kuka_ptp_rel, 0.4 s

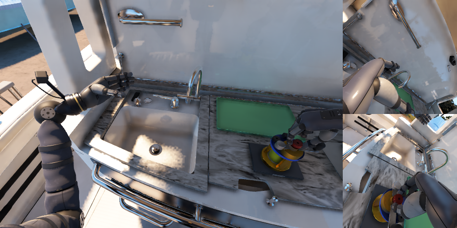R joints 118 83 -118 108 123 -66 -55, 433 -335 150, 0 0 -100, 29 96 0, 10, tips 15 29 125, 15 64 126, 7 44 69, -10 40 61, -21 39 55. L joints 15 14 21 118 80 -70 55, 519 204 256, 14 -99 7, -99 -13 7, 96, tips 15 12 123, 21 -106 124, 4 -106 125, -13 -107 122, -28 -104 102. Torso joints 730. Base. Camera 130 10 542, 69 9 -72, 12 -99 0

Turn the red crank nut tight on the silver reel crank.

R: PTP_REL {A1 -0.51, A2 8.13, A3 3.36, A4 15.31, A5 -31.05, A6 8.28, A7 53.84}
R: GRIP(0.0)
R: SET_thumb({thumb_x 1.0, thumb_y 3.3, thumb_z -2.1})
R: SET_index({index_x 1.1, index_y -4.3, index_z -2.5})
R: SET_middle({middle_x 0.1, middle_y 0.2, middle_z -4.4})
R: SET_ring({ring_x 0.2, ring_y 0.8, ring_z -3.4})
R: SET_little({little_x -1.1, little_y 1.4, little_z -1.9})
